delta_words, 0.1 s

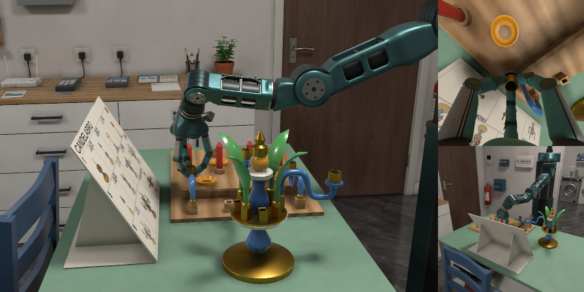R -80 482 1230, 0 100 1, 42 0 -91, 20, tips 0 -18 152, 16 9 152, -16 9 152. Base. Camera 571, 0 32 95, 100 1 0

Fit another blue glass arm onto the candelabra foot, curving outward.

R up 9 close 15t500517492i479489487m522488487
